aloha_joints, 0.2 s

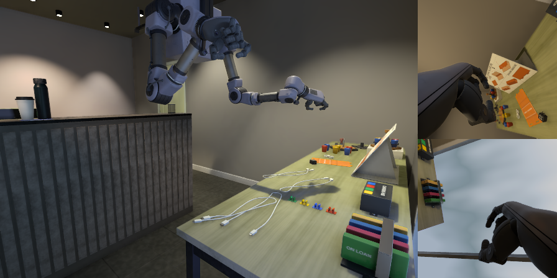R joints 5 10 131 0 -74 -37, 509 -347 1359, 46 -50 -73, 84 51 18, 16, tips 16 25 108, 23 68 109, 5 44 74, -11 40 66, -27 38 59. L joints 9 6 86 -51 -64 15, 503 466 1207, -14 74 -66, -95 -30 -13, 15, tips 16 -25 108, 23 -68 110, 5 -44 75, -11 -40 66, -27 -38 59. Torso joints 800. Base. Camera 856 -813 1239, -66 73 -16, 74 67 0
[0.150, 0.113, 1.494, -0.896, -1.126, 0.263, 0.16, 0.016, -0.025, 0.108, 0.023, -0.068, 0.110, 0.005, -0.044, 0.075, -0.011, -0.040, 0.066, -0.027, -0.038, 0.059, 0.082, 0.170, 2.282, 0.002, -1.299, -0.653, 0.17, 0.016, 0.025, 0.108, 0.023, 0.068, 0.109, 0.005, 0.044, 0.074, -0.011, 0.040, 0.066, -0.027, 0.038, 0.059, 0.800, 0.000, 0.000, 0.000]

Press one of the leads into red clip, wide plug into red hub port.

[0.151, 0.113, 1.493, -0.896, -1.125, 0.263, 0.16, 0.016, -0.025, 0.108, 0.023, -0.068, 0.110, 0.005, -0.044, 0.075, -0.011, -0.040, 0.066, -0.027, -0.038, 0.060, 0.086, 0.168, 2.278, 0.001, -1.299, -0.653, 0.16, 0.015, 0.025, 0.108, 0.023, 0.068, 0.110, 0.005, 0.043, 0.075, -0.011, 0.040, 0.066, -0.027, 0.038, 0.060, 0.800, 0.011, 0.024, -0.052]
